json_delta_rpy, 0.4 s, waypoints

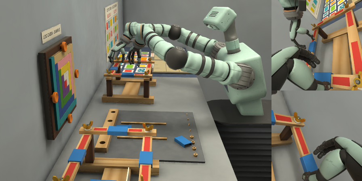R 708 -144 189, 1 -1 -100, 87 50 0, 46, tips 13 10 105, 18 68 105, 3 69 105. L 595 -7 216, -1 -1 -100, -63 78 0, 45, tips 12 -10 104, 18 -68 105, 3 -68 105. Base. Camera 460 1570 625, 8 -94 -33, -100 -8 0

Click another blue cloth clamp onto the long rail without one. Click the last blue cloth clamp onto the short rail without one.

{"right": {"position": {"x": -19.6, "y": 6.3, "z": 12.0}, "rotation": {"roll": 0.3, "pitch": 0.3, "yaw": 19.7}, "grip": 0.56, "thumb": {"thumb_x": 0.1, "thumb_y": -0.4, "thumb_z": 0.1}, "index": {"index_x": 0.0, "index_y": -0.2, "index_z": 0.0}, "middle": {"middle_x": 0.0, "middle_y": -0.2, "middle_z": 0.0}}, "left": {"position": {"x": -36.6, "y": -3.8, "z": 6.3}, "rotation": {"roll": 0.0, "pitch": -0.1, "yaw": 25.1}, "thumb": {"thumb_x": 0.0, "thumb_y": -0.2, "thumb_z": 0.0}, "index": {"index_x": -0.1, "index_y": -0.6, "index_z": 0.4}, "middle": {"middle_x": 0.0, "middle_y": 0.2, "middle_z": 0.0}}, "base": {"forward": 0.0, "left": -0.1, "turn_left": 0.0}}
